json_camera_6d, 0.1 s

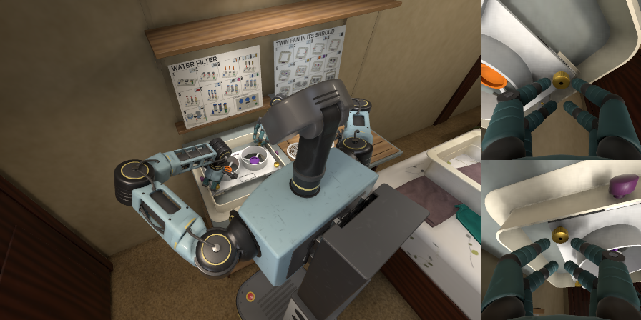R 89 -99 1118, -37 70 61, 16 70 -70, 27, tips 18 -22 131, 19 21 131, -19 13 128, -19 -12 128. L -117 100 961, -20 61 77, -36 68 -63, 28, tips 19 22 131, 19 -22 131, -19 -13 128, -19 12 128. Base. Camera 828, -6 -69 -72
{"right": {"position": [0.089, -0.099, 1.118], "rotation": [0.915, 0.159, 0.371, 0.162, 0.697, -0.698], "gripper": 0.027, "thumb": [0.018, -0.022, 0.131], "index": [0.019, 0.021, 0.131], "middle": [-0.019, 0.013, 0.128], "ring": [-0.019, -0.012, 0.128]}, "left": {"position": [-0.117, 0.100, 0.961], "rotation": [0.910, 0.405, -0.085, -0.363, 0.683, -0.633], "gripper": 0.028, "thumb": [0.019, 0.022, 0.131], "index": [0.019, -0.022, 0.131], "middle": [-0.019, -0.013, 0.128], "ring": [-0.019, 0.012, 0.128]}, "base": [0.000, 0.000, 0.000]}

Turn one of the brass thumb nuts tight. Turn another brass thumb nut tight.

{"right": {"position": [0.092, -0.095, 1.113], "rotation": [0.709, -0.075, 0.702, 0.623, 0.535, -0.571], "gripper": 0.031, "thumb": [0.018, -0.023, 0.131], "index": [0.019, 0.023, 0.131], "middle": [-0.019, 0.022, 0.130], "ring": [-0.019, -0.021, 0.130]}, "left": {"position": [-0.120, 0.102, 0.960], "rotation": [0.966, 0.259, 0.006, -0.187, 0.713, -0.676], "gripper": 0.031, "thumb": [0.019, 0.024, 0.131], "index": [0.019, -0.024, 0.131], "middle": [-0.019, -0.022, 0.131], "ring": [-0.019, 0.021, 0.130]}, "base": [0.000, 0.000, 0.001]}
